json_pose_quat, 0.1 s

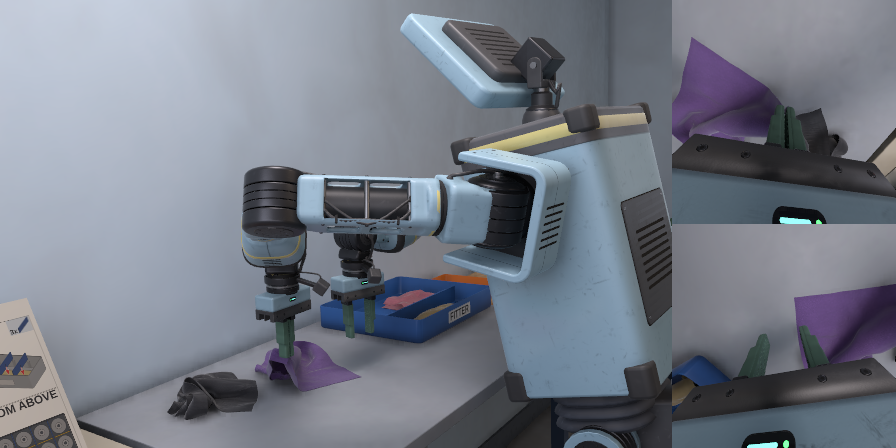R 427 63 92, 0 0 -100, 27 96 0, 43. L 459 264 98, 1 0 -100, 0 100 0, 2. Base. Camera -464 1267 534, 61 -78 -14, -79 -61 -5
{"right": {"position": [0.427, 0.063, 0.092], "rotation": [0.002, -0.138, -0.990, 0.000], "gripper": 0.043}, "left": {"position": [0.459, 0.264, 0.098], "rotation": [0.003, -0.001, 1.000, -0.002], "gripper": 0.002}, "base": [0.000, 0.000, 0.000]}

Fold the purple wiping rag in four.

{"right": {"position": [0.423, 0.089, 0.083], "rotation": [0.002, -0.142, -0.990, 0.000]}, "left": {"position": [0.459, 0.264, 0.099], "rotation": [0.003, 0.000, 1.000, -0.002], "gripper": 0.000}}
